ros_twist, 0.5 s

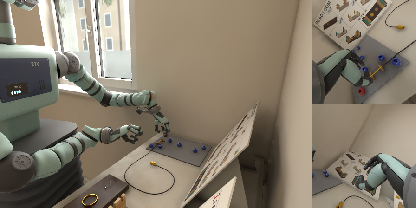R 444 131 924, 78 33 -53, 60 -15 79, 11, tips 14 22 90, 15 55 91, 5 37 62. L 490 331 854, 0 0 -100, -94 33 0, 11, tips 14 -22 90, 15 -55 91, 5 -36 62. Base. Camera 658 -462 1242, -24 93 -27, 97 24 0

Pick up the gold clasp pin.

right_twist: {linear: {x: 0.005, y: 0.007, z: -0.004}, angular: {x: 0.00, y: 0.00, z: 0.00}}
right_gripper: {position: 0.010}
right_thumb: {thumb_x: -0.001, thumb_y: -0.003, thumb_z: 0.003}
right_index: {index_x: 0.000, index_y: 0.007, index_z: 0.003}
right_middle: {middle_x: -0.001, middle_y: 0.000, middle_z: 0.000}
left_twist: {linear: {x: 0.000, y: 0.004, z: -0.016}, angular: {x: 0.00, y: 0.00, z: 0.00}}
left_gripper: {position: 0.010}
left_thumb: {thumb_x: 0.000, thumb_y: -0.001, thumb_z: 0.000}
left_index: {index_x: 0.000, index_y: -0.003, index_z: 0.000}
left_middle: {middle_x: 0.000, middle_y: 0.000, middle_z: 0.000}
cmd_vel: {linear: {x: 0.000, y: 0.000}, angular: {z: 0.000}}
